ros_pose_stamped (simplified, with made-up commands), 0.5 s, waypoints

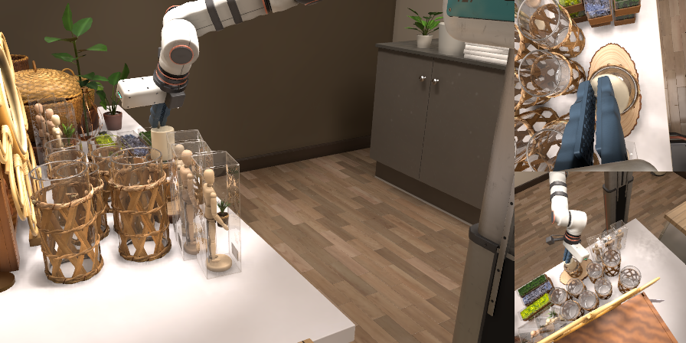R 323 -633 996, 8 -56 -83, -99 -15 0, 7. Camera 616 396 1290, -43 -83 -37, -89 46 -1
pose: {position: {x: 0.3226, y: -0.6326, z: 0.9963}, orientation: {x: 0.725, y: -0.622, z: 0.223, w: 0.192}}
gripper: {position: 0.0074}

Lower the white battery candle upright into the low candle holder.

pose: {position: {x: 0.3218, y: -0.6307, z: 0.9298}, orientation: {x: 0.733, y: -0.612, z: 0.227, w: 0.192}}
gripper: {position: 0.0002}
